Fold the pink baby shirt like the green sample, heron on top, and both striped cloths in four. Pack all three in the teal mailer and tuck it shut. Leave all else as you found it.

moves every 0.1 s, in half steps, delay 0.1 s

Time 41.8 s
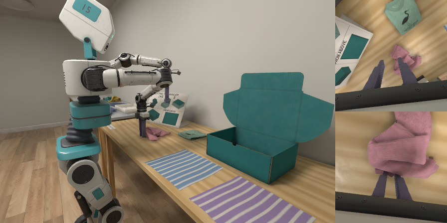C511 R459598530499600500555501416022e496499472 L501542554500600500506500400042e427468568

R502506499500500500495
hold
R500504497
hold
R502506499497500500495
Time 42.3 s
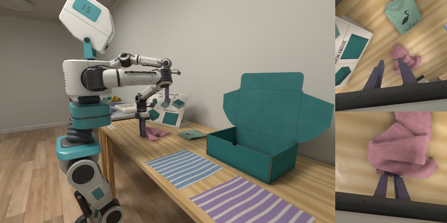C511 R459598530499600501555501416017e496499472 L501542554500600500506500400042e427468568

hold
R502506499500500500500
hold
R500504497500500500496
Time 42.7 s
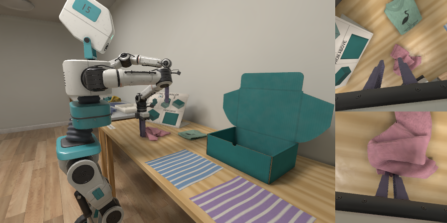C511 R459598530500600500555500416012e495499472 L500542554500600500506500400042e427468568

hold
R500504500499500498497
R500506500
hold
